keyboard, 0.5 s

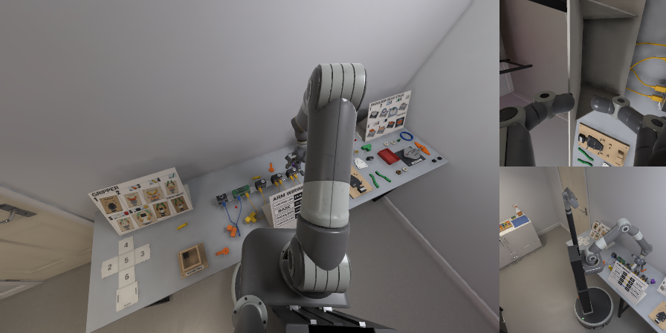R 284 764 453, 19 87 -46, -34 49 80, 21, tips 0 -23 158, 30 124 157, 0 21 160, -30 122 160. Base. Camera 1043, 0 83 56, 100 0 0

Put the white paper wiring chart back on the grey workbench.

> a5 r22 w12
